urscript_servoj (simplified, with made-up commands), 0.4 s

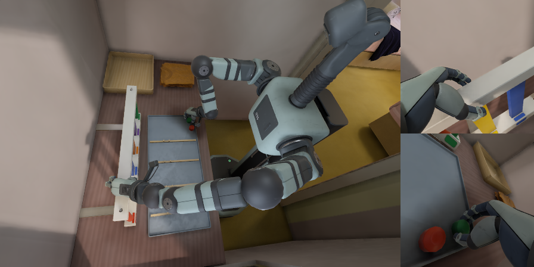R joints 98 3 23 125 66 39 79, 360 -244 804, 0 0 -100, 71 -71 0, 24, tips 12 21 104, 21 57 105, 6 58 105, -8 34 51. L joints 124 20 10 80 -15 -6 -2, 666 175 1030, 8 -48 -87, -100 -1 -9, 55, tips 13 -6 104, 20 -73 106, 6 -73 105, -9 -33 59. Torso joints 780. Base. Camera 546 391 1727, -22 -49 -84, -98 11 19
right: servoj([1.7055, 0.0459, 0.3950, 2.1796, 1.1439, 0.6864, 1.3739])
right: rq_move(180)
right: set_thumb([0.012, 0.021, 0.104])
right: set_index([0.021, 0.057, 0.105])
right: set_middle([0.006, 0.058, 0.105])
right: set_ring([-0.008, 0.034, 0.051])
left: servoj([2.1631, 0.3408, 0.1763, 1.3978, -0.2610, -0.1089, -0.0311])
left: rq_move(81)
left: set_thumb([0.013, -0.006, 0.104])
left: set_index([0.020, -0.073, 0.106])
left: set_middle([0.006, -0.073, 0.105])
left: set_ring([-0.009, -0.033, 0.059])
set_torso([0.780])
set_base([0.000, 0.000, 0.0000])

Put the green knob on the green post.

right: servoj([1.7169, 0.0484, 0.3969, 2.1897, 1.1453, 0.6835, 1.3746])
right: rq_move(226)
right: set_thumb([0.015, 0.046, 0.095])
right: set_index([0.018, 0.043, 0.101])
right: set_middle([0.005, 0.046, 0.101])
right: set_ring([-0.008, 0.034, 0.048])
left: servoj([2.2178, 0.3403, 0.1743, 1.4151, -0.2537, -0.1477, -0.0216])
left: set_ring([-0.009, -0.034, 0.059])
set_base([0.000, 0.000, 0.0001])
